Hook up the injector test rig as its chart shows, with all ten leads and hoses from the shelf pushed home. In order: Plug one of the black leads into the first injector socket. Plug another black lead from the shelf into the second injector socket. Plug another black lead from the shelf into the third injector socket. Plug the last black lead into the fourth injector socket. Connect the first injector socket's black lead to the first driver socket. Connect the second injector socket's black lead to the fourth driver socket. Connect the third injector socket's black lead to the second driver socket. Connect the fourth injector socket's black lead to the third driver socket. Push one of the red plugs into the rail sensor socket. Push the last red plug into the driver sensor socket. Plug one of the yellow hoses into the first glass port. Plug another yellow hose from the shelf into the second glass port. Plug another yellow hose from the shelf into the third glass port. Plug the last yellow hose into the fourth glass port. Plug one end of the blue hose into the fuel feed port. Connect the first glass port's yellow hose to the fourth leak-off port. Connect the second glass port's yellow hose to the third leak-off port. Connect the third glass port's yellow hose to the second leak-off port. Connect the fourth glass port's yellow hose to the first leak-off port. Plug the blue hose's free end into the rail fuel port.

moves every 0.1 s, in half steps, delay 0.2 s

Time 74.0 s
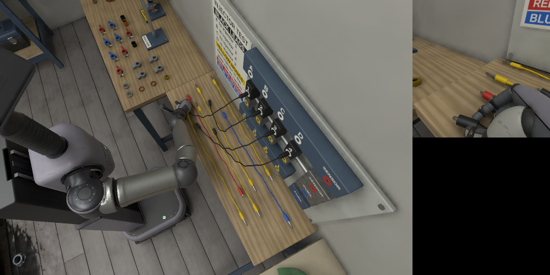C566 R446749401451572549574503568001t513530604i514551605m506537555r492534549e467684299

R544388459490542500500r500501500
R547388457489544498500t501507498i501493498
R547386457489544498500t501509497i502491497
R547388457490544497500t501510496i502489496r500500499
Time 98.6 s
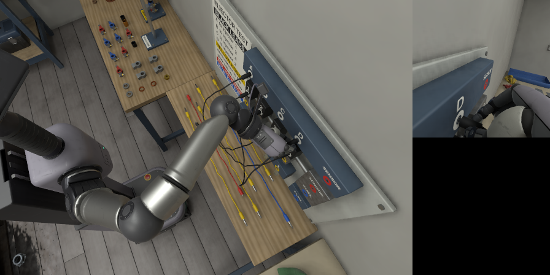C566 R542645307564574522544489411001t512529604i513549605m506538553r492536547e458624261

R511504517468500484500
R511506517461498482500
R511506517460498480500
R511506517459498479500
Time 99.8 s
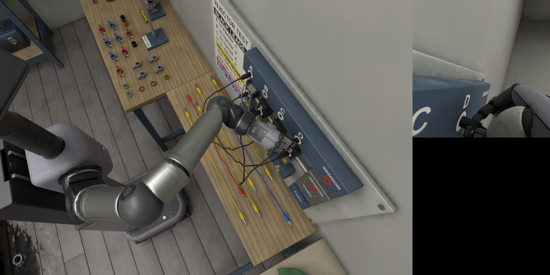C566 R543645308578562494537447424001t513530604i513549605m506538553r492536547e458622268

R501502504t500499500i500499500
R500502503t500498500i500501500
R497498502t500497500i500502500
R485488504t500497500i500502500
R465476504500498503500
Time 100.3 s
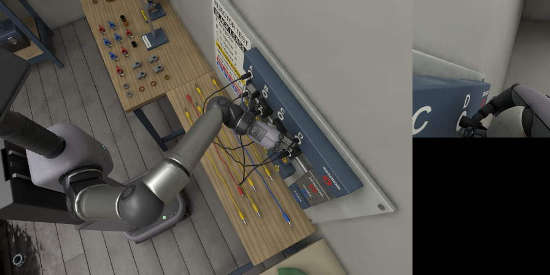C566 R543645308578562494537447424004t513528604i513551605m506538553r492536547e457621268

R435476504502488509500i500500499e478486454
R414482503504476515500m500500502r500499502
R406496499506468521500t500499501i500501500m500497504r500499504
R409506499507464522500m500500505r500498506
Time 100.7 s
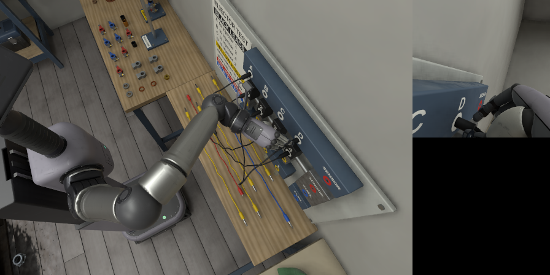C566 R538643309577564496540447425007t513525604i513553605m506538553r492536547e455620265

R414522500507462525500m500500503r500499505
R422534499507462525500m500501506r500499504
R429552499507462525500r500500503e485550418
R436566496507464525500e497572420
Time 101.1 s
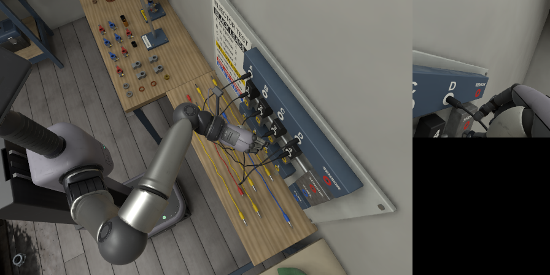C566 R522644309567573514560457433009t513524605i513554605m506537557r492534552e449620249

R442582494507464525500e499586423
R448596492505464526500
R451606492505462524500
R454614495505462524500
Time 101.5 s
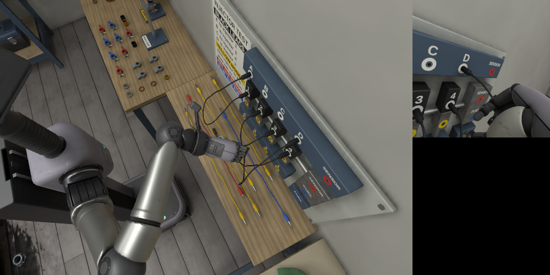C566 R510655309551581530579469448009t513524605i513554605m506537562r492534555e448631235

R458618501505462524500
R460618507505460524500
R464618515505460524500
R465616524506460521500
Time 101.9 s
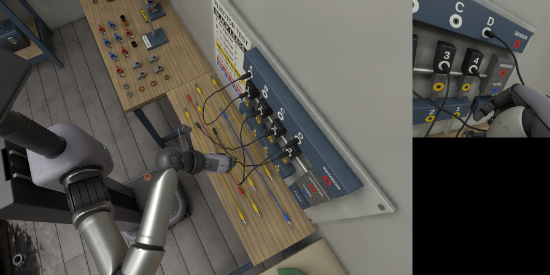C566 R502675308531585542593483467009t513524605i513554605m506537562r492534555e446647225

R467616533507460520500
R467616540506458518500
R469612549508458517500
R471606557508458514500
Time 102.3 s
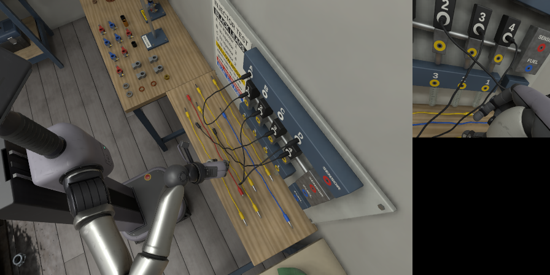C566 R495695311508586550599496490009t513524605i513554605m506537562r492534555e443658220

R469598571510458513500
R467590583512458509500
R467580595513458508500
R466572604515460506500
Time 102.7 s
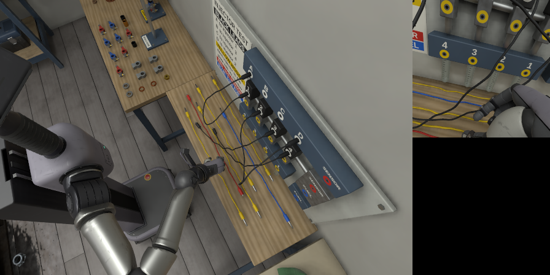C566 R489714321487584553599505515009t513524605i513554605m506537562r492534555e449655225

R463564611516460505500
R462560615518462504500
R463554611518464504500
R466550604517470502500
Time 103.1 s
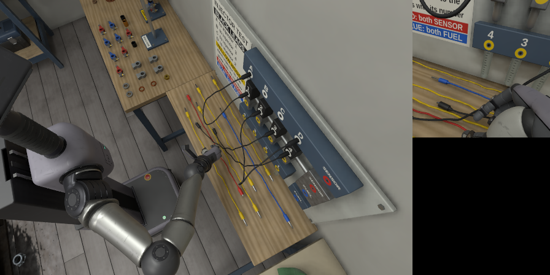C566 R483728337471579554592507539009t513524605i513554605m506537562r492534555e462655241

R473540581512478503500
R480530556508486501500
R489516531
hold
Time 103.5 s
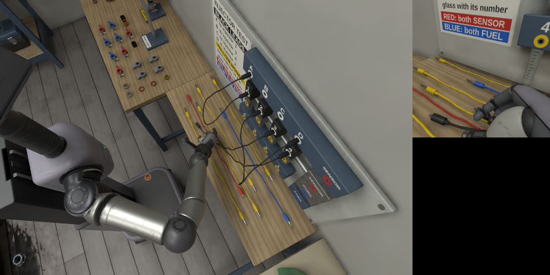C566 R477737355458573554582505557009t513524605i513554605m506537562r492534555e469666255

hold
hold
hold
R496504511
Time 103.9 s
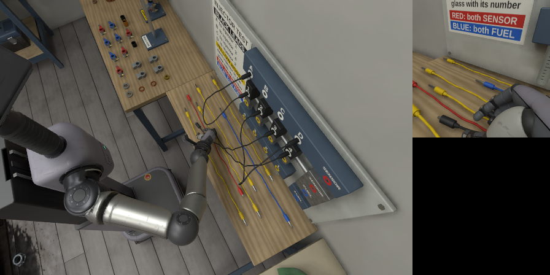C566 R475739359456571555580504559009t513524605i513554605m506537562r492534555e470669258

R491512524
R485524546499502498500
R480536560499504498500
R479548559
R481552545
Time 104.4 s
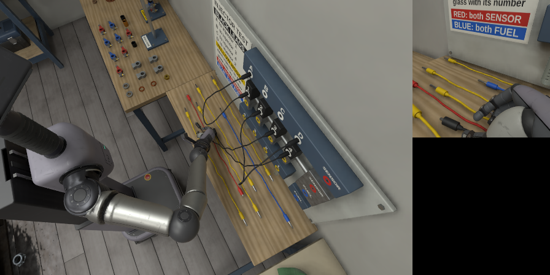C566 R474741362457572555581504559009t513524605i513554605m506537562r492534555e470671261

R485544526
R489530516
R493516508
hold
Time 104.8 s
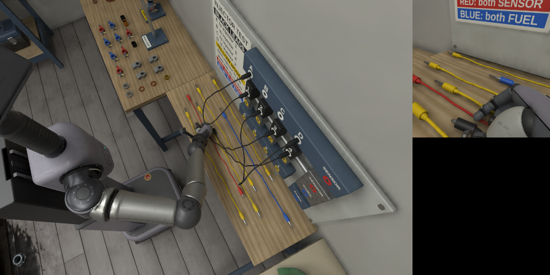C566 R471750371457572555581504558009t513524605i513554605m506537562r492534555e470681268

Ri499502501
Rt499499500
Rt498499500i498503501
R494510502
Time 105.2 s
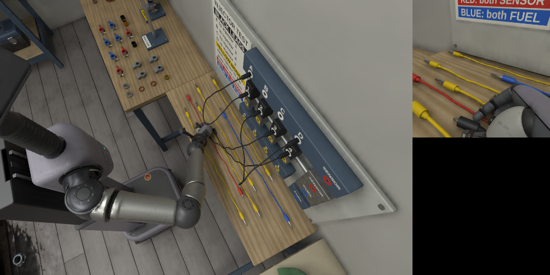C566 R471750371458572556582503558008t514524605i513553605m506537562r492534555e470682269

Ri498504501
Ri499505501
hold
Rt499505500i500498501
Ri500497501
Rt499506500i500496500
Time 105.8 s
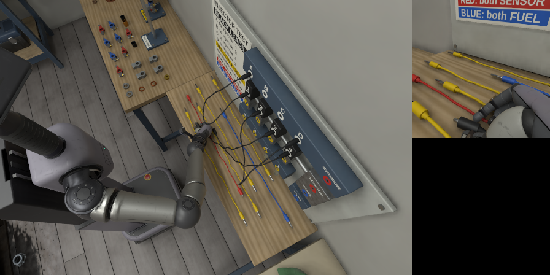C566 R471750371458572556582503558008t513524605i513553605m506537562r492534555e470683269

Rt499502500i500494500
Rt500506498i501494498
Rt501512496i502488496m500500498r500500498
Rt501517494i503484493m500500497
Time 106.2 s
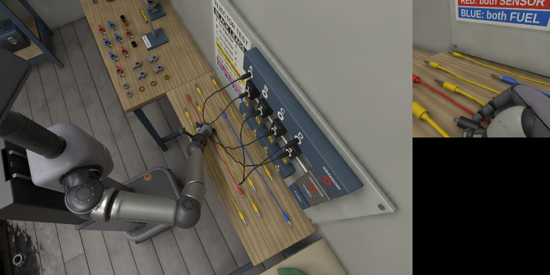C566 R471750371458572556582503558004t513527605i513551606m506537562r492534555e470682269

Rr500500497
R493506500t500517494i501484493m500500497
R494494502i501484493r500500498e499500496
R493476498497502500500m500500497r500500498e503484490
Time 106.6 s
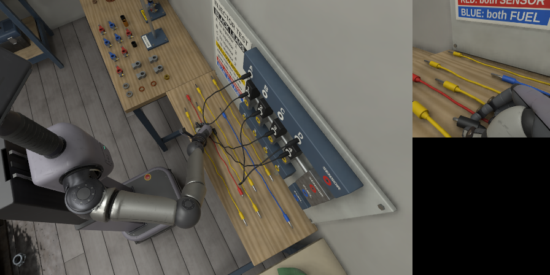C566 R471751371458572556582503558002t515529604i515549606m506537559r492534553e470683269

R488450487494508502500e507460482
R480422477488514504500t501512496i501488495m500500497r500500498e511428482
R466404465482522506500t501507498i499492498r500500498e509410476
R457392457476526508500t502508498m500500498e505402474
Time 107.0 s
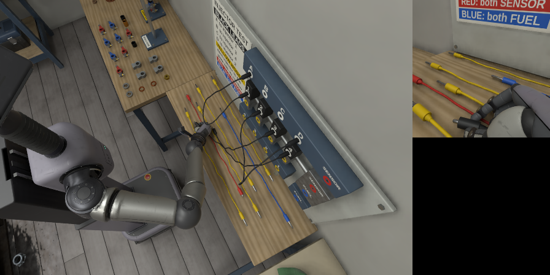C566 R470747371459572555582504557002t512529604i515549606m506537556r492534551e470680267

R452388453473530511500t502510497i501489496m500501498r500501498
R451386449472532509500t502512496i502487495
R453386448472532509500t502513496i502486495
R457384447473532508500t502515495i502485495r500501499e483412481
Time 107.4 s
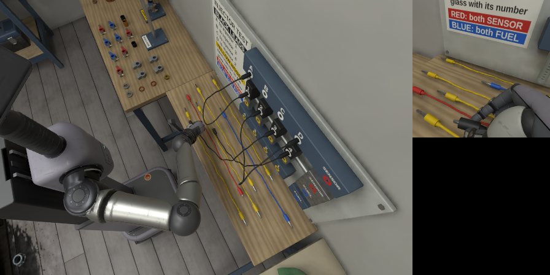C566 R464730364463577552589514543003t512528604i513550606m506537554r492534549e471664263

R461382449475532507500t503517494i503484494e480420480
R467382447478534504500r500501499e474422479
R473380445480536503500e470424477
R479380446483536501500
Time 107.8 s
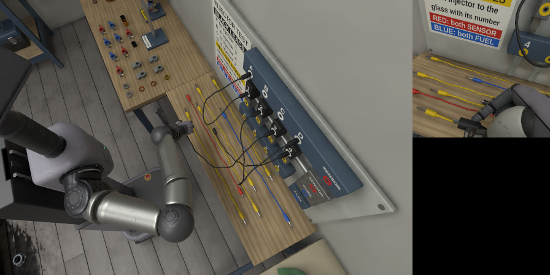C566 R457710355469583546595523522003t512528604i513549606m506538553r492536547e469649259

R487378447484536499500
R496378448488536497500
R503378448491536494500
R510378447492536493500
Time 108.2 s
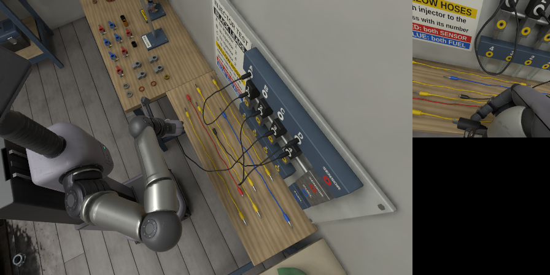C566 R454690345478588543597525498002t512529604i515549606m506538553r492536547e463636255

R518378448494538489500
R529380453496538488500
R542384456498538487500
R554392459498538487500
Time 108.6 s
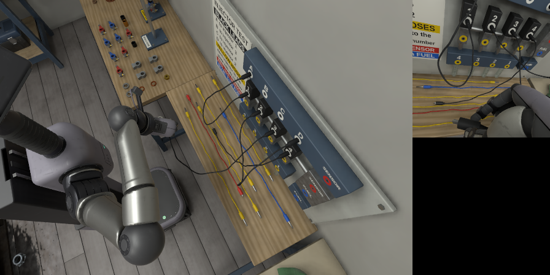C566 R456669335491590542595521476002t512529604i515549606m506538553r492536547e456628250

R567400462498538484500
R579408468499538483500e489484506
R591418474501538482500e497488512
R601428481503538480500e496484518
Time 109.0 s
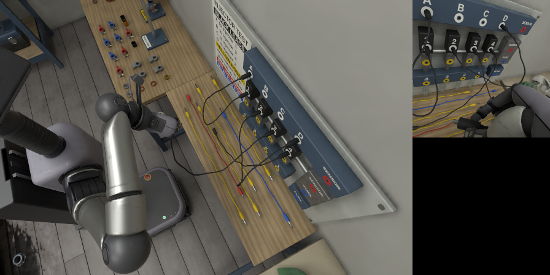C566 R466650327508591541588513455002t512529604i515549606m506538553r492536547e451623247

R607442489501538479500e489474526
R607454499502538476500
R604474514501538474500
R597498532501536472500t504516494
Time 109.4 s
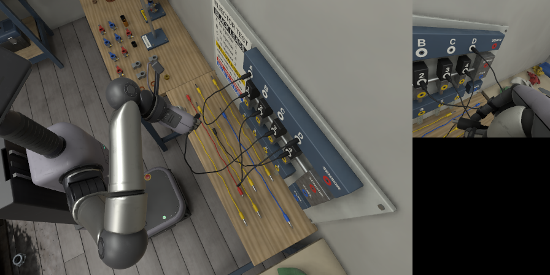C566 R483637323526589538577505436002t512529604i515549606m506538553r492536547e450620250

R590528552499536473500e511480584
R582548568499534473500e513484600
R576556573498530474500
R568552569499524478500
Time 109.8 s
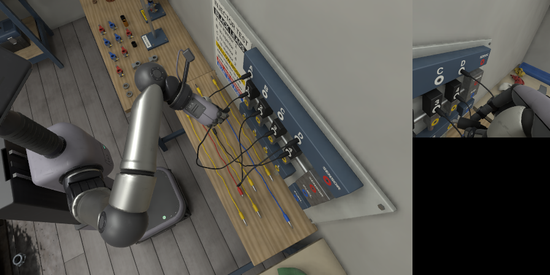C566 R502635326547583530560495420002t513529604i515549606m506538553r492536547e451616261

R556538553499516486500
R538520534
R518506517499502496500
Rt503515495i501486494
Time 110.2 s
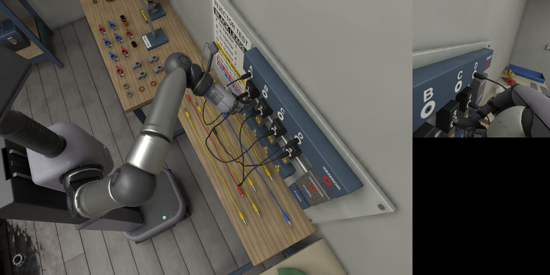C566 R515644338561577520545487412002t513529604i515549606m506538553r492536547e454616278

Rt503510497i500490496
Rt503508498i500492497
Rt501508498r500500501
Ri501492498m500500501
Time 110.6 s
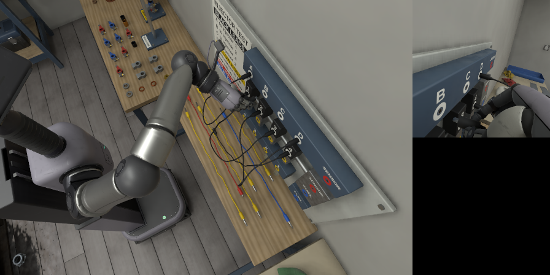C566 R517645340563575519544486411003t514529604i514550606m506538553r492536547e455617282

hold
hold
hold
hold
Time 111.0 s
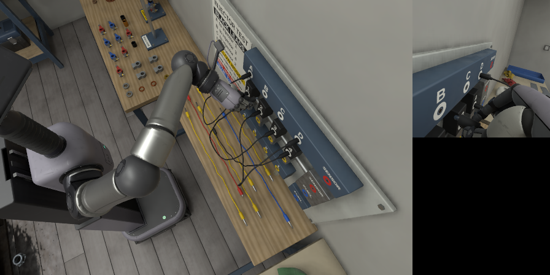C566 R517645340563575519544486412003t514528605i513550606m506538553r492536548e455617281

hold
R510500507500498500500t499508498
R524500512502496499500
R529502515
R526500515502496499500
